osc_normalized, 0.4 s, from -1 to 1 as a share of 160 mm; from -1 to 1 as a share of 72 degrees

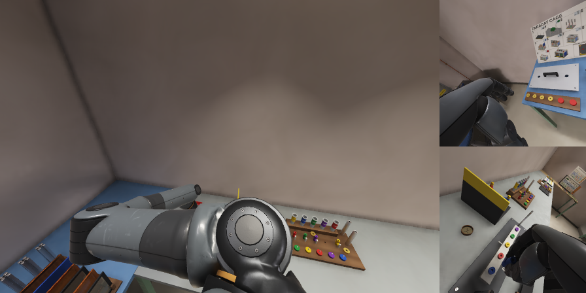R 344 -495 145, 11 -1 -99, -96 -25 -10, 5, tips 16 36 123, 25 59 125, 6 56 124, -14 43 56. L 329 403 347, 0 1 -100, -51 -86 -1, 96, tips 17 13 122, 29 -106 123, 6 -107 125, -18 -107 121. Base. Head -68 28. Camera 85 -84 836, 34 -82 -47, -92 -38 0

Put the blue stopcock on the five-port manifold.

[-0.005, -0.003, -0.297, 0.000, 0.000, 0.000, 1.00, 0.006, 0.045, -0.021, 0.000, -0.028, -0.012, 0.000, -0.020, -0.010, 0.000, 0.000, 0.000, 0.000, 0.000, 0.000, 0.000, 0.000, 0.000, -1.00, 0.000, 0.000, 0.000, 0.000, 0.000, 0.000, 0.000, 0.000, 0.000, 0.000, 0.000, 0.000, 0.000, 0.000, 0.000, 0.000, 0.000]
